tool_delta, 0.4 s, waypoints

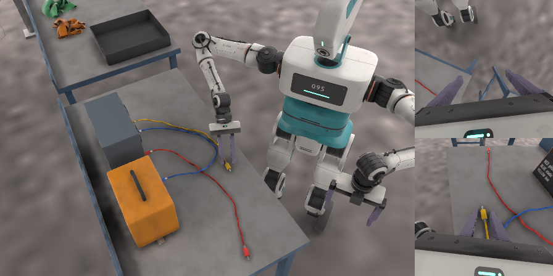R 27 1199 914, 6 74 -67, -100 0 -9, 36. L 409 1051 570, 0 100 0, 88 0 -48, 128. Base. Camera 2093, -4 75 66, 100 5 0

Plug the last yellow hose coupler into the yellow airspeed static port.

R495500515500500500500 L500500500
